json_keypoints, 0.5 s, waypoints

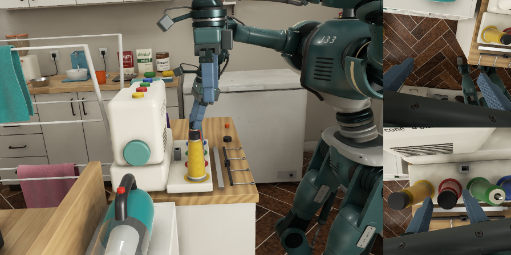R 505 34 168, 31 1 -95, 4 -100 0, 50. L 502 306 328, 0 0 -100, -26 -96 0, 110. Base. Camera 618 960 480, -10 -94 -33, -99 13 -5
{"right": {"points": [468.0, 32.2, 281.7, 503.8, 68.8, 167.6, 506.4, -1.5, 167.6]}, "left": {"points": [501.8, 305.5, 448.2, 484.5, 243.2, 328.1, 518.6, 368.6, 328.4]}, "base": [0.0, 0.0, 0.000]}

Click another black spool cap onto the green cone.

{"right": {"points": [416.8, -12.9, 281.2, 452.0, 23.2, 166.8, 454.6, -47.1, 167.1]}, "left": {"points": [501.7, 305.7, 447.9, 485.4, 243.0, 327.8, 517.8, 368.9, 328.1]}, "base": [-0.5, -0.3, 0.000]}
